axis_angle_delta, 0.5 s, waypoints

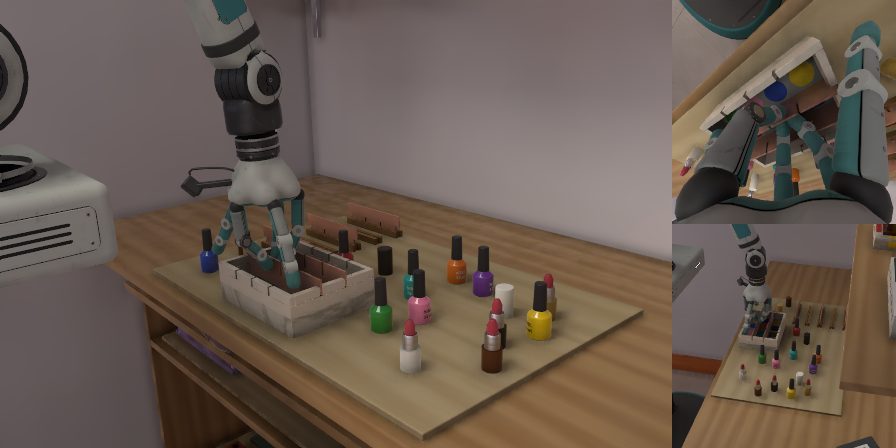R 430 58 938, 5 -2 -100, 100 5 5, 6, tips 0 -10 147, 100 -32 140, 8 9 147, -7 8 149, -89 -29 145. Base. Camera -30 -739 1270, 56 78 -30, 80 -59 -5

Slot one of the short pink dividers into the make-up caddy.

position: 4.6 2.8 3.0; gripper: 1.9; thumb: 0.0 -0.8 0.0; index: 0.9 -0.3 -0.7; middle: 0.3 0.5 0.0; ring: -0.3 0.6 -0.1; little: -1.8 -0.6 -1.1
base: 0.0 0.0 0.0
